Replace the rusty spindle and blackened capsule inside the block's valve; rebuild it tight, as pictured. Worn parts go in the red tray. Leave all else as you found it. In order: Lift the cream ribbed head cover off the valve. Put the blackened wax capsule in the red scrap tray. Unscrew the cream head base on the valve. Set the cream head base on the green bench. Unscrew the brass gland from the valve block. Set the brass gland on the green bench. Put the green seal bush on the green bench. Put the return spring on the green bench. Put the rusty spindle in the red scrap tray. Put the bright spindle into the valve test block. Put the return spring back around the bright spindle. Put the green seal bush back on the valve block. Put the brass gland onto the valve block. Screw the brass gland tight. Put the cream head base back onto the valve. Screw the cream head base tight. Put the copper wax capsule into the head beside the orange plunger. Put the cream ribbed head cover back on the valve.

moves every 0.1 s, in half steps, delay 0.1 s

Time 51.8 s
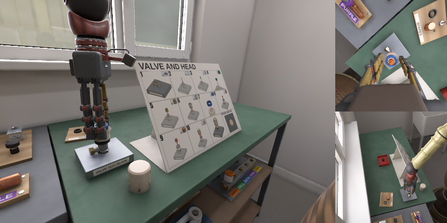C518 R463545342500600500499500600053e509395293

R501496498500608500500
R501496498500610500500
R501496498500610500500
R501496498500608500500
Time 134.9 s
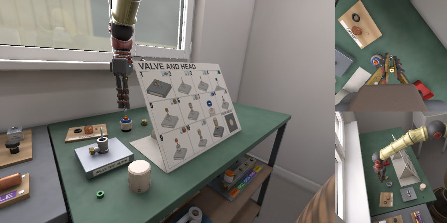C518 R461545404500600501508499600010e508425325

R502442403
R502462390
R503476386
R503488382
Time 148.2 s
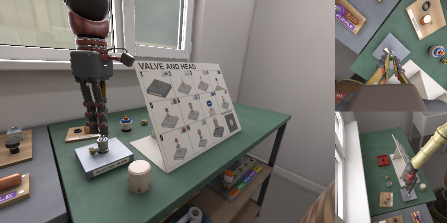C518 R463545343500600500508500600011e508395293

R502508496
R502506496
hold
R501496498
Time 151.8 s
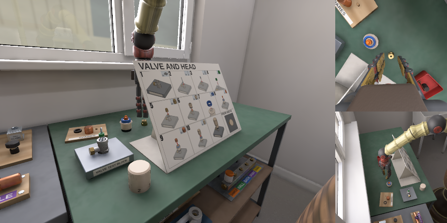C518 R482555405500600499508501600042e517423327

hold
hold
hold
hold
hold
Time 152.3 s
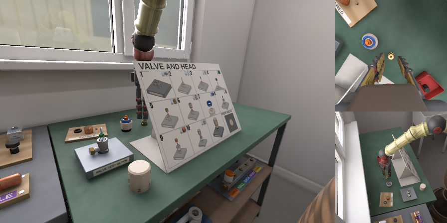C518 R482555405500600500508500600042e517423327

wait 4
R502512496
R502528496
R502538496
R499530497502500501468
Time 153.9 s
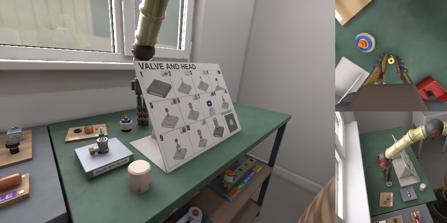C518 R482564404500600500508500600023e516428329

R499486497
R500470496
R497438492500498500500
R494412484498496499500
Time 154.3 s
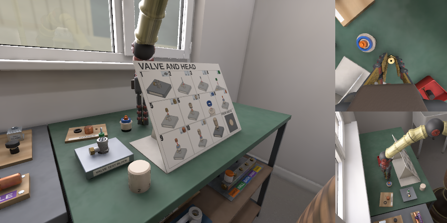C518 R481563404500600500508500600023e517426328

R484398468500494500500
R476402449500492500500
R466416428498490499500
R459432414498490499500
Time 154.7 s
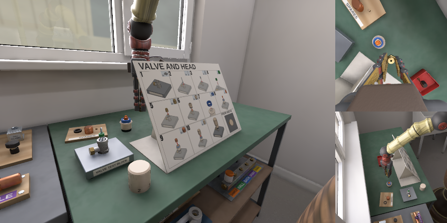C518 R479544399500600501505499600023e517413321

R459452401498492499500
R460462394498492499500
R464474390497492501500
R468482385497492501500
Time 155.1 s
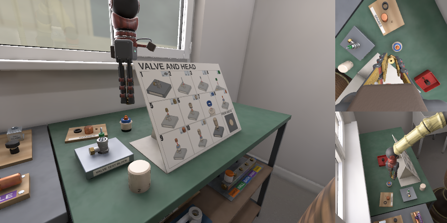C518 R470533380500600501498499600023e515400308

R472492382497492501500
R475496384498492499500
R481506391500490500500
R487514403500492500500
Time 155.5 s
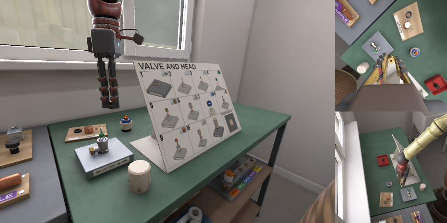C518 R465532360500600500493500600023e513392295

R494520433497492501500
R498520463
R500512487
R502504496
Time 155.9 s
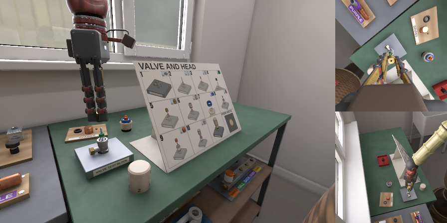C518 R463536343500600500487500599023e512390289

hold
hold
hold
hold
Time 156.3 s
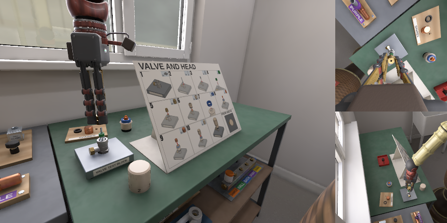C518 R463537343500600499487501599023e512390289

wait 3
R502500496
R501506498
R501510498
R499508497
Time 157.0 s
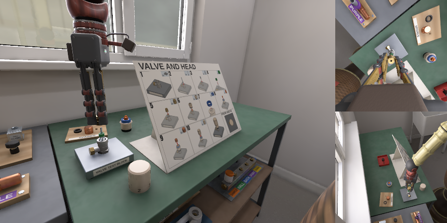C518 R463537342500600499487501599023e511391290

R501508498
R501508498502498501500
R501508498
R501506498
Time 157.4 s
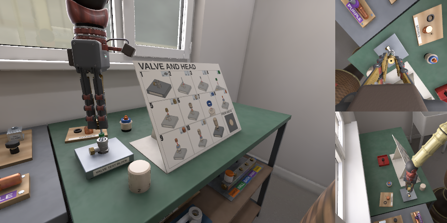C518 R462540342500600499487501599023e510392291

R501506498
R501508498
R501510498
R501508498
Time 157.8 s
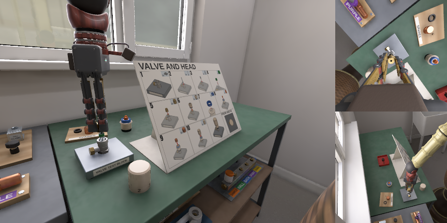C518 R462542343500600500487500599023e510393291

R502508496
R502506496
R502504496
hold
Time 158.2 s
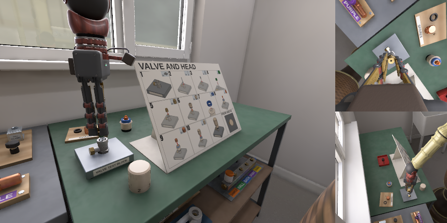C518 R462545342500600500487500599023e509395292

hold
hold
R503502499
R503508499
R503512499
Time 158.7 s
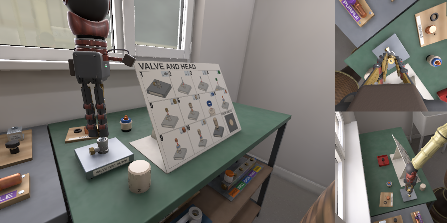C518 R462545342500600500487500599023e509395293

R501510498500504500500
R502504496500516500500
R502500496500534500500
R502500496500564500500
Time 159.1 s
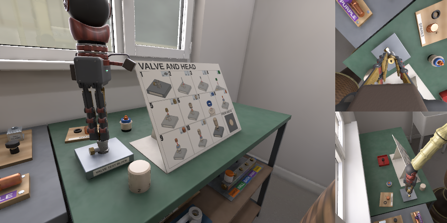C518 R463547343500600500491500600023e508396293

R502500496500592500500
R502500496500606500500
R502500496500608500500
R502500496500608500500
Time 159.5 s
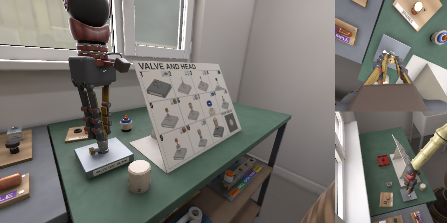C518 R463547343500600500545500589023e508396293

R502500496500610500500
R502500496500610500500
R502500496500608500500
R502500496500608500500
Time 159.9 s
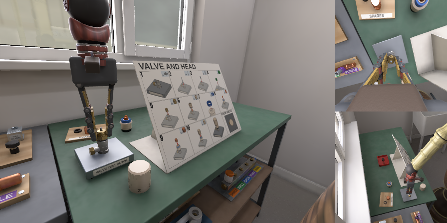C518 R463547343500600500594500534023e508396293

R502500496500610500500
R502500496500610500500
R502500496500610500500
R502500496500608500500
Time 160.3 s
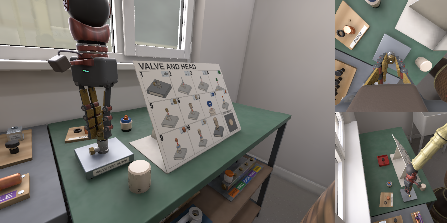C518 R463548343500600500592500460023e508396293

R502500496500608500500
R502500496500610500500
R502500496500610500500
R502500496500610500500
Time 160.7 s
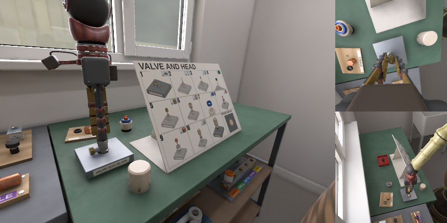C518 R463548343500600500539500408023e508397293

R502500496500608500500
R501500498500608500500
R501500498500602500510
R501500498500568500500
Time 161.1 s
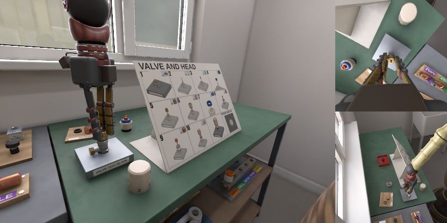C518 R463548343500600500474500403023e508397293

hold
R501500498500506500500
hold
hold
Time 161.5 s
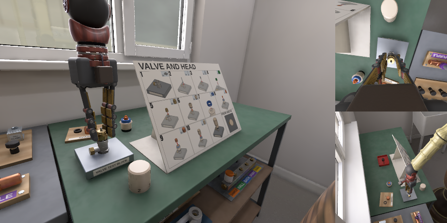C518 R463548343500600500439500421031e508397294

R502496496500498500500
R502496496500484500500
R501494498500466500500
R501494498500436500500
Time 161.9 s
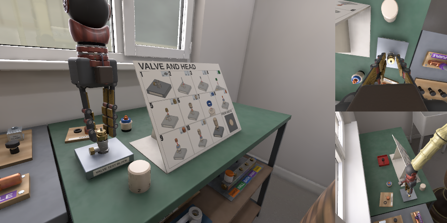C518 R463548342500600500440500420033e508397294

R501494498499410502500
R501496498499398502500
R501496498500396500500
R501498498502394501500
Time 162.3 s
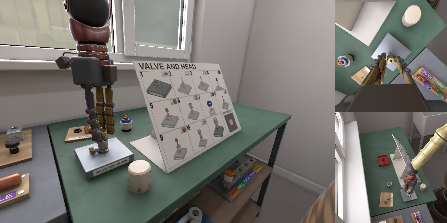C518 R463548342500600500494500400033e508397294

R501498498500394500500
R501496498500394500500
R501496498500394500500
R502496496500394500500
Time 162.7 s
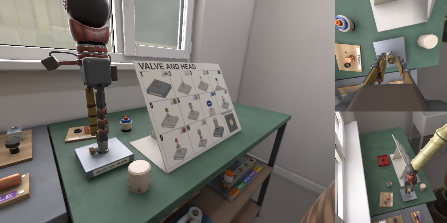C518 R463548343500600500563500422033e508397293

R501496498500396500500
R501496498500396500500
R501498498499394502500
R501498498499394502500
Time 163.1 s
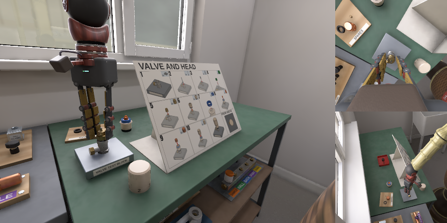C518 R463548342500600500599500484033e508397293

R503496499500394500500
R503496499502396501500
R501496498502402501477
R501496498500430500500
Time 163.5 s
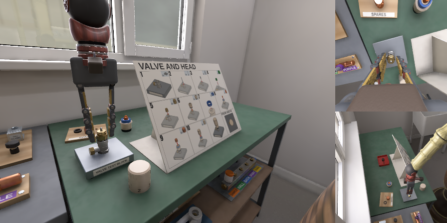C518 R463548343500600500583500555033e508397293

R501496498500464500500
R501496498500488500500
hold
hold
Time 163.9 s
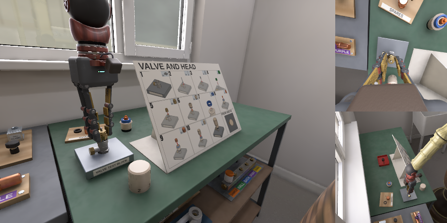C518 R463548343500600500561500579026e508397293

hold
hold
R501496498500516500500
R501496498500536500500
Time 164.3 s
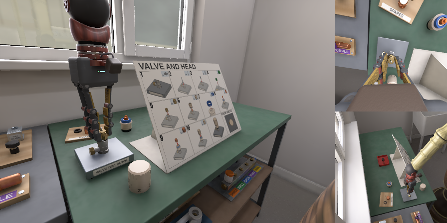C518 R463548343500600500561500579023e508397293

R501496498500566500500
R501496498500590500500
R501496498500604500500
R501496498500606500500
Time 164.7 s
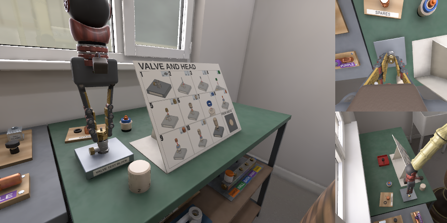C518 R463548342500600500588500548023e508397293

R501496498500606500500
R501496498500608500500
R501496498500608500500
R501496498500608500500
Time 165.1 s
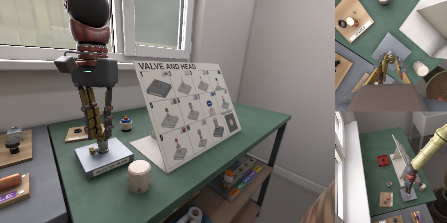C518 R463548342500600500597500476023e508397293

R501498498500606500500
R501498498500606500500
R501498498500608500500
R501498498500608500500
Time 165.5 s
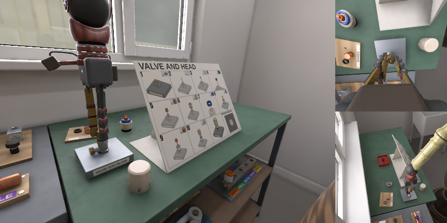C518 R463548343500600500555500416023e508397293

R502498496500608500500
R502498496500606500500
R502498496498606499500
R502498496498600499510
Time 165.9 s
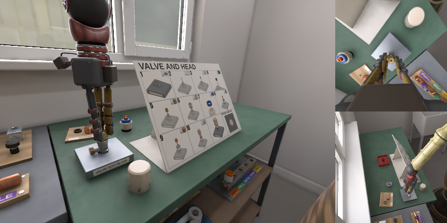C518 R463548343500600501482500402023e508397293

R502498496500566500500
R502498496500528500500
hold
hold
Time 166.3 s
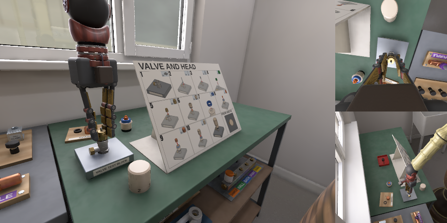C518 R463548342500600500439500421027e508397293

hold
R501496498500492500500
R501496498500456500500
R501496498500418500500
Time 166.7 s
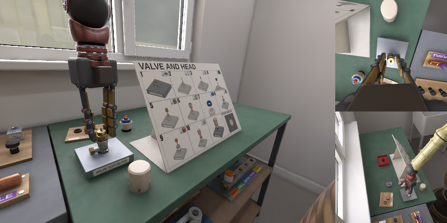C518 R463548342500600500440500420033e508397293

R501496498500394500500
R501496498499390502500
R501496498499390502500
R503496499500390500500
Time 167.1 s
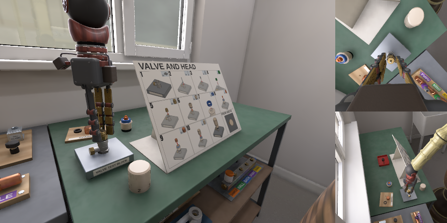C518 R463548342500600500501500400033e508397293

R501496498502388501500
R501496498500390500500
R502496496500390500500
R501498498500390500500
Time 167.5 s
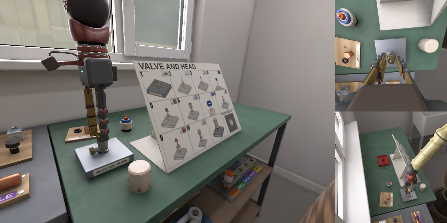C518 R463548342500600500571500429033e508397293

R501498498500390500500
R501496498500390500500
R501496498500390500500
R501496498500390500500
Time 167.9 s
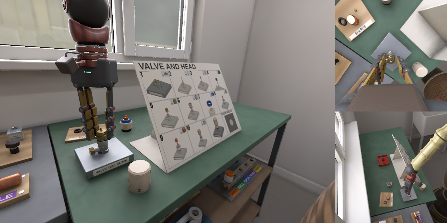C518 R463548342500600500600500499033e508397293

R501498498500388500500
R501496498499394502477
R503496499500428500500
R503496499500464500500
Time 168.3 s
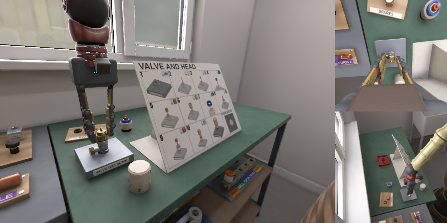C518 R462548342500600500573500569033e508397293

hold
hold
hold
hold
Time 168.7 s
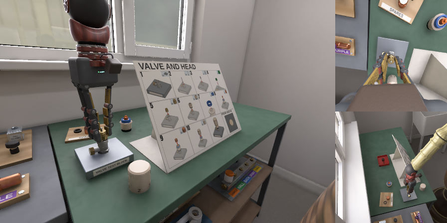C518 R463548343500600500561500579023e508397294

hold
R501496498500516500500
R501496498500534500500
R501496498500566500500
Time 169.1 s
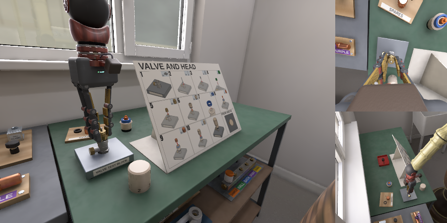C518 R463548343500600500564500577023e508397294

R501496498500590500500
R501496498500604500500
R501496498500606500500
R501496498500608500500
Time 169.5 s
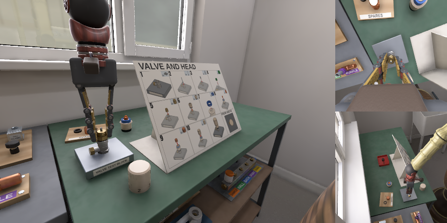C518 R463548343500600500595500531023e508397294

R502496496500608500500
R502498496500606500500
R502498496500606500500
R501498498500606500500
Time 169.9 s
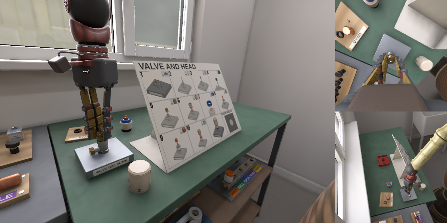C518 R463548343500600500591500458023e508397294

R501498498500608500500
R501498498500608500500
R501498498500608500500
R501498498500606500500
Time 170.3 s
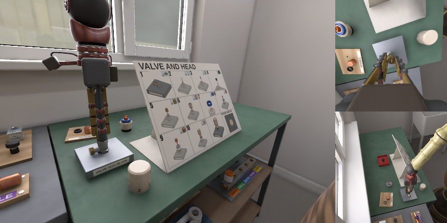C518 R463548343499600500538500407023e508397294

R501498498500606500500
R501498498498608499500
R501498498498600499510
R502498496500566500500
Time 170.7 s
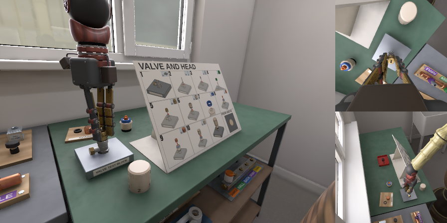C518 R463548343500600500464500407023e508397294

hold
hold
hold
R501496498500500500500
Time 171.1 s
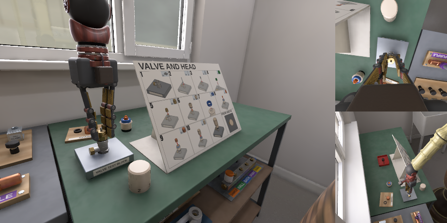C518 R463548342500600500439500421025e508397293

hold
hold
R501496498500492500500
R501496498500456500500
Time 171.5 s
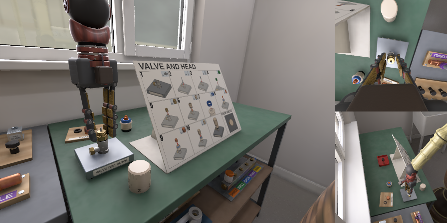C518 R463548342500600500439500421033e508397293

R501496498500418500500
R501496498500396500500
R501498498500390500500
R501498498500390500500
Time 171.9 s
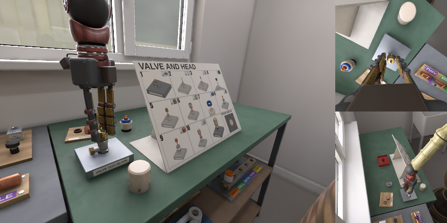C518 R463548342500600500482500402033e508397293

R501496498500390500500
R501496498500390500500
R501496498499388502500
R502498496499388502500
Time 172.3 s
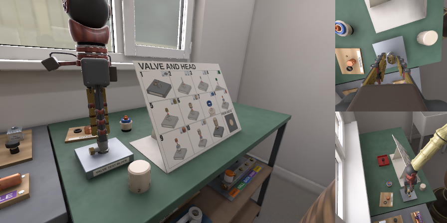C518 R463548343500600500556500417033e508397293

R501496498500390500500
R501496498500390500500
R501496498500390500500
R504498497500390500500
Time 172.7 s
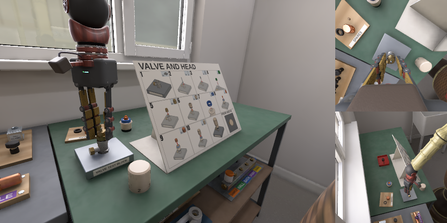C518 R462548343500600500598500480033e508397294

R502496496502390501500
R501496498500390500500
R501496498500396500477
R500498500500428500500
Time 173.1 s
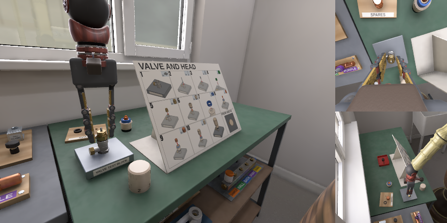C518 R463548342500600500584500554033e508397293

R501498498500464500500
R501496498500488500500
hold
hold
